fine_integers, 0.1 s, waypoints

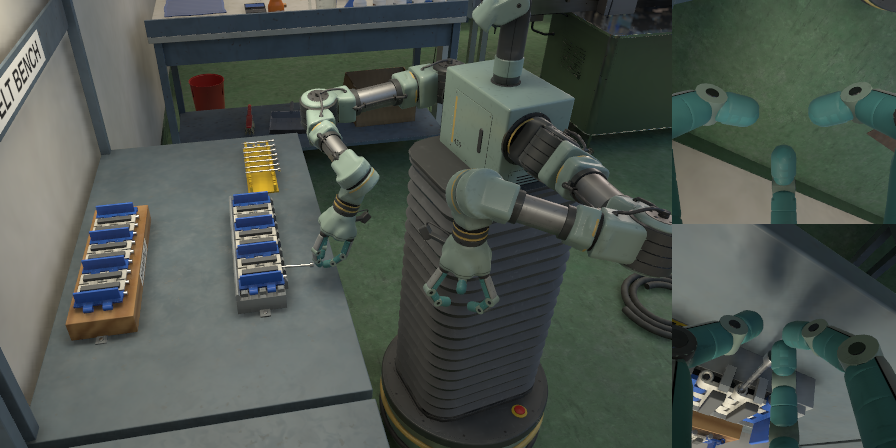R 497 44 46, 34 -6 -94, 17 99 0, 12, tips 0 -25 147, 7 4 146, -8 5 147. L 361 419 192, 0 0 -100, -58 -81 0, 36, tips 0 26 132, 23 -13 132, -22 -13 132. Base. Camera 847 1094 942, -28 -77 -58, -94 35 -1
49714,4439,4616,2324,27792,-385,1167,0,-2463,14651,694,360,14634,-785,452,14694,36069,41931,19169,-29866,9594,-23,3589,0,2589,13223,2255,-1303,13221,-2231,-1316,13244,0,0,0

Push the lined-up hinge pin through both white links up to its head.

51574,4129,4593,2320,27893,-315,1185,0,-2384,14622,652,358,14617,-695,434,14664,36043,41963,19169,-29854,9591,-30,3580,0,2658,13216,2300,-1406,13225,-2186,-1346,13261,-16,76,-6
